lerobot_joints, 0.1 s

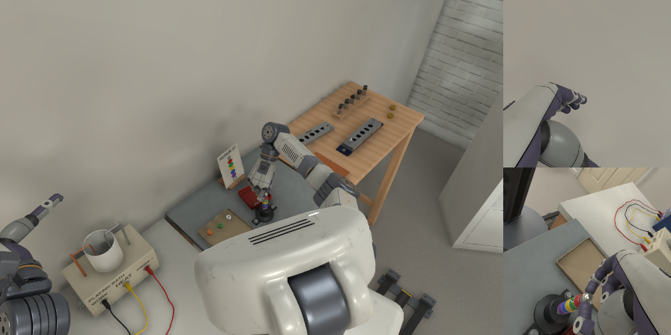R joints 21 54 -2 54 82 -106 -120, 411 -556 112, 0 0 -100, -10 99 0, 4, tips 18 33 106, 18 59 108, 6 45 62, -10 43 56, -22 41 51. L joints 54 22 -33 129 12 -71 119, 556 24 621, 51 -86 -3, -85 -50 -16, 96, tips 15 12 123, 21 -106 124, 4 -106 125, -13 -107 122, -28 -104 102. Torso joints 900. Base. Camera 22 145 1098, 37 -58 -73, -85 -53 0
{"right_j1.pos": 20.8, "right_j2.pos": 53.6, "right_j3.pos": -1.6, "right_j4.pos": 53.8, "right_j5.pos": 81.6, "right_j6.pos": -106.5, "right_j7.pos": -119.6, "right_grip.pos": 4, "right_thumb_x.pos": 18.3, "right_thumb_y.pos": 33.2, "right_thumb_z.pos": 106.0, "right_index_x.pos": 18.2, "right_index_y.pos": 59.3, "right_index_z.pos": 108.1, "right_middle_x.pos": 6.4, "right_middle_y.pos": 45.3, "right_middle_z.pos": 62.3, "right_ring_x.pos": -10.0, "right_ring_y.pos": 42.6, "right_ring_z.pos": 56.2, "right_little_x.pos": -21.7, "right_little_y.pos": 41.5, "right_little_z.pos": 51.3, "left_j1.pos": 54.5, "left_j2.pos": 22.1, "left_j3.pos": -33.0, "left_j4.pos": 129.2, "left_j5.pos": 12.4, "left_j6.pos": -71.1, "left_j7.pos": 118.6, "left_grip.pos": 100, "left_thumb_x.pos": 15.0, "left_thumb_y.pos": 12.0, "left_thumb_z.pos": 123.1, "left_index_x.pos": 21.1, "left_index_y.pos": -105.7, "left_index_z.pos": 124.2, "left_middle_x.pos": 4.0, "left_middle_y.pos": -106.2, "left_middle_z.pos": 125.3, "left_ring_x.pos": -12.6, "left_ring_y.pos": -106.9, "left_ring_z.pos": 121.5, "left_little_x.pos": -28.2, "left_little_y.pos": -104.4, "left_little_z.pos": 102.2, "t1.pos": 900.1, "forward.pos": 0.0, "left.pos": 0.0, "turn_left.pos": 0.0}

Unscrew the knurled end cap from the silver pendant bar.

{"right_j1.pos": 20.9, "right_j2.pos": 53.5, "right_j3.pos": -1.7, "right_j4.pos": 53.8, "right_j5.pos": 81.5, "right_j6.pos": -106.4, "right_j7.pos": -119.5, "right_grip.pos": 9, "right_thumb_x.pos": 18.3, "right_thumb_y.pos": 29.2, "right_thumb_z.pos": 106.0, "right_index_x.pos": 17.2, "right_index_y.pos": 62.3, "right_index_z.pos": 108.1, "right_middle_x.pos": 6.4, "right_middle_y.pos": 44.5, "right_middle_z.pos": 62.8, "right_ring_x.pos": -10.5, "right_ring_y.pos": 42.1, "right_ring_z.pos": 56.6, "right_little_x.pos": -21.0, "right_little_y.pos": 40.6, "right_little_z.pos": 52.1, "left_j1.pos": 54.5, "left_j2.pos": 22.1, "left_j3.pos": -33.0, "left_j4.pos": 129.1, "left_j5.pos": 12.4, "left_j6.pos": -71.1, "left_j7.pos": 118.6, "left_grip.pos": 100, "left_thumb_x.pos": 15.0, "left_thumb_y.pos": 12.0, "left_thumb_z.pos": 123.1, "left_index_x.pos": 21.1, "left_index_y.pos": -105.6, "left_index_z.pos": 124.2, "left_middle_x.pos": 4.0, "left_middle_y.pos": -106.2, "left_middle_z.pos": 125.3, "left_ring_x.pos": -12.6, "left_ring_y.pos": -106.9, "left_ring_z.pos": 121.5, "left_little_x.pos": -28.2, "left_little_y.pos": -104.4, "left_little_z.pos": 102.2, "t1.pos": 900.1, "forward.pos": 0.0, "left.pos": 0.0, "turn_left.pos": 0.0}
